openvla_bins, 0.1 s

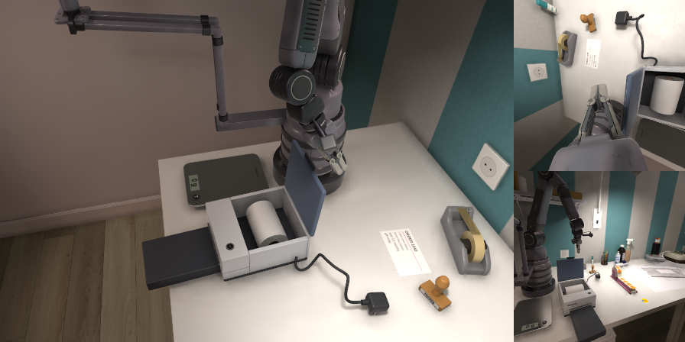R 157 -11 759, 50 66 56, -76 64 -7, 0. Camera 1525, 0 -72 -69

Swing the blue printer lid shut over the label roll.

122 135 132 135 132 129 0
